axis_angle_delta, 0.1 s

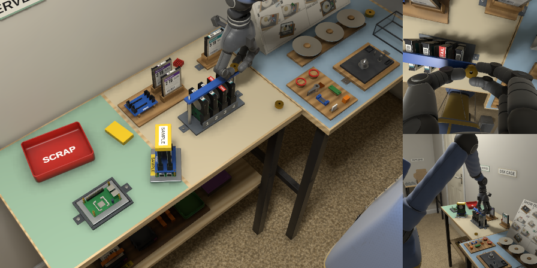R 691 51 124, 1 -1 -100, 20 -98 1, 11, tips 0 -19 158, 15 20 161, -15 9 157. Camera -95 732 1170, 50 -36 -79, -58 -81 0

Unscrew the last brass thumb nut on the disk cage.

position: 0.4 -0.1 0.3; rotation: 0.02 0.02 1.00 26.0; gripper: 0.0; thumb: 0.0 0.8 -0.4; index: 0.0 -1.1 -0.4; middle: 0.0 0.1 -0.1
